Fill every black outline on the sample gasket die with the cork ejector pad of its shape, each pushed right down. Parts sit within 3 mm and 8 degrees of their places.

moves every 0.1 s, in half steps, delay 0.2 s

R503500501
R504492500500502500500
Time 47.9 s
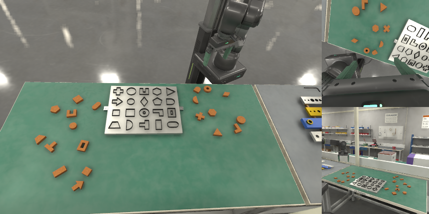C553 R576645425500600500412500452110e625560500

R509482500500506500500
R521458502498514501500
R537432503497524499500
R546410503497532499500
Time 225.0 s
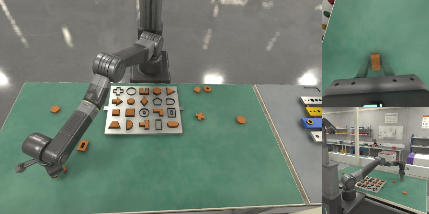C553 R409711313494600496439500579039e461631392

R503498501500500500461
hold
hold
hold
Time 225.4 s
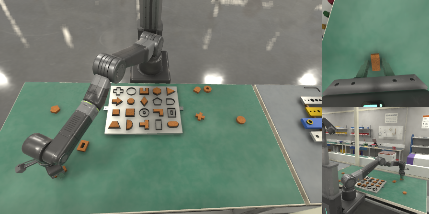C553 R409712313494600496439500579039e461632392

hold
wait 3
R502486504
R507472506500498500500
R525452515500494500500
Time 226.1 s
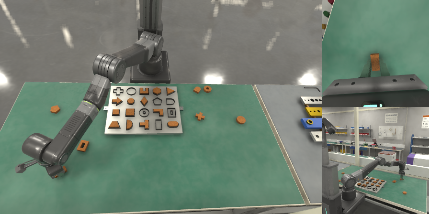C553 R409712313494600496439500579023e461632392

R547444527500488500500
R572450542500482500500
R588468552500478500500
R594482556502476499500
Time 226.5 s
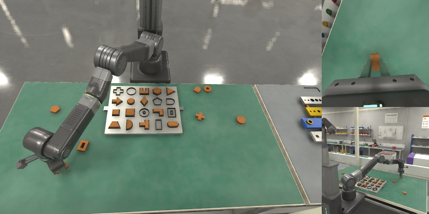C553 R413703316495600495435500576023e464621395

R596492557502476499500
R596498557500474500500
R596498557500474500500
R596498557502476499500
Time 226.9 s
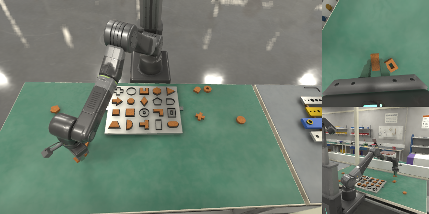C553 R433699327496600495423500564023e475601404

R597498554502476499500
R597498554500474500500
R596498557500474500500
R596498557500476500500
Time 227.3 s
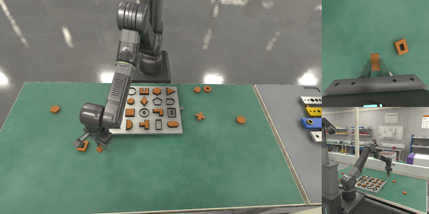C553 R451699337496600494414500550023e486589413

R596498555500476500500
R596498555502476499500
R596498555501476497500
R596498557499474498500
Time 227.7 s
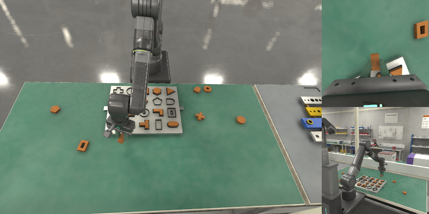C553 R472699349497600493406499533023e496581422

R595498558500474500500
R593500554500476500500
R589504552502478499500
R576508547502480499500
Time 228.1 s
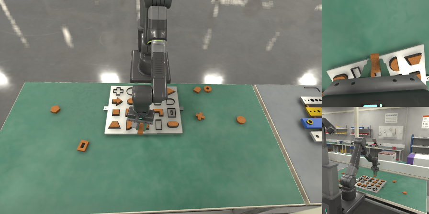C553 R495699363498600493401499512023e505575431

R560510536499484498500
R538508525499490498500
R519506513500494500500
R507502506
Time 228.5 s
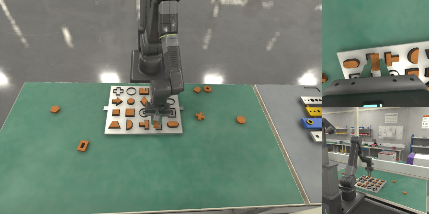C553 R511701372500600493400499498023e513573437

hold
hold
hold
hold
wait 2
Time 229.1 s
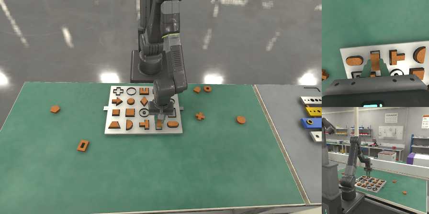C553 R514702373500600493400499495023e514573437

R498498501
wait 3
R499502503
R499506503
R498510501
R498514501499498498500
R499516503
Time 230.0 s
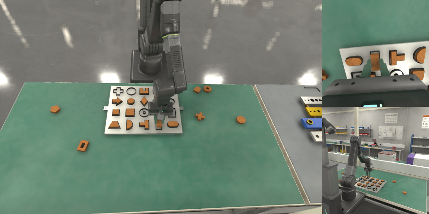C553 R514702373500600493400499495023e514573437

R499514503500500500500
R501510502
R501506502500500500510
R501506502500500500508
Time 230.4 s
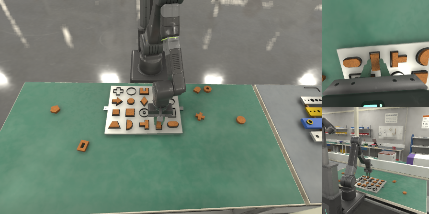C553 R514705373500600493400500495023e514574435

hold
hold
R500506500
hold
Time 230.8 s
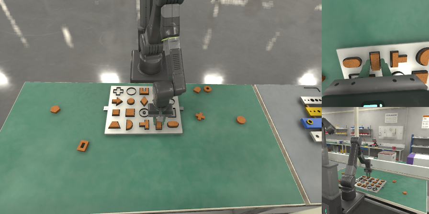C553 R514706374500600493400500495033e514574434

hold
R499490503
R499482503
R501478502504500500500
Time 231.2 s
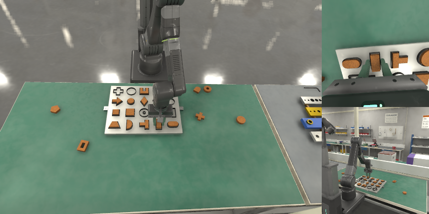C553 R514706373500600493400500495031e515575434

R501482502509500500500
R499490503509500500500
R499496503509500500500
hold
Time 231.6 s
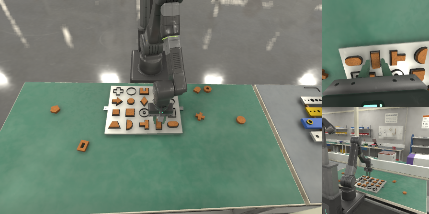C553 R514703374500600496400500495031e514574435

hold
R499500503
R499500503500500500481
hold
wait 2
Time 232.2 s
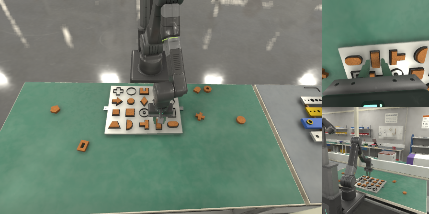C553 R514703374500600500400500495031e514574434

hold
hold
R500502500
R498512501
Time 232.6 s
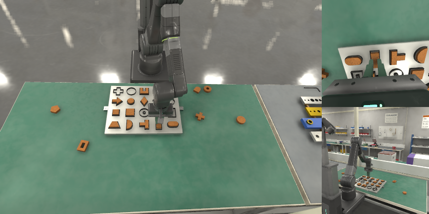C553 R514703374500600500400500495012e514574434

R499516503
R499514503
R499520503
R499526503
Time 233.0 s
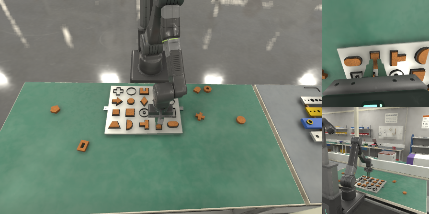C553 R514704373500600500400500495012e514575433

R500530504
R500536504
R500538504
hold
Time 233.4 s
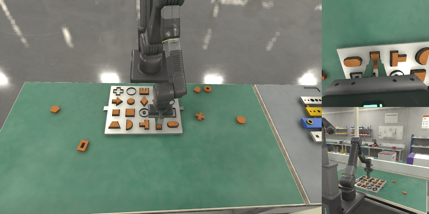C553 R514705373500600499400500494012e514575432

hold
R499520503
R497508503502500499539
R489488501
R473470495500502500500
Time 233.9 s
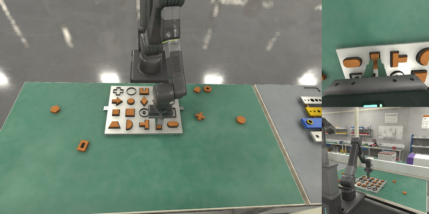C553 R514706373500600500400500494012e515576432

R446466483500504500500
R420478475500506500500
R404492469500508500500
R397498468500508500500
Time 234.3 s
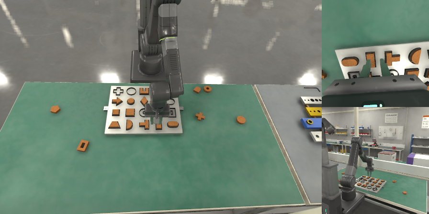C553 R508701372500600500400500496038e511574434

R397500466498508501500
R397498466499508503500
R397498466501508502500
R397500466500508500500
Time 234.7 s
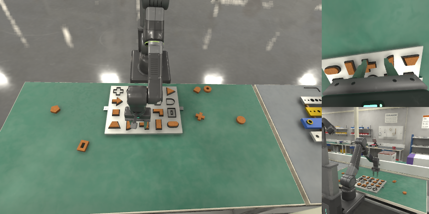C553 R487700364501600500400501502051e501576428

R397500466498508501500
R397498466499508503500
R397498466501508502500
R397500466500508500500
